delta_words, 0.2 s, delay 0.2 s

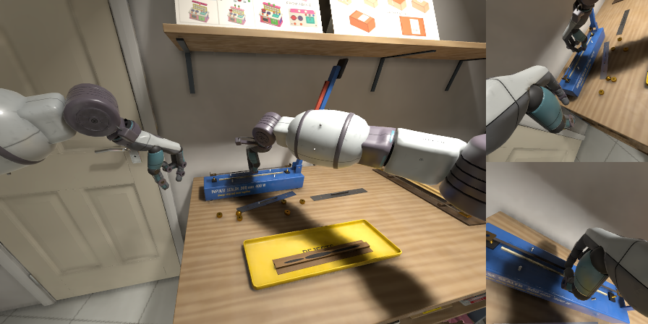R 43 351 631, -1 100 3, -13 -3 99, 0, tips 24 48 133, 28 66 135, 8 55 81. L -222 270 429, 1 100 0, -49 0 -87, 14, tips 21 -34 153, 23 -83 154, 8 -54 93. Base. Head 14 26. Camera 450, 0 44 90, 100 0 0

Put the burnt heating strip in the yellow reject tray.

R right 5 up 20 near 16t500502499i500497498m500500500 L right 0t500500500i500500500m500500500 B500500500
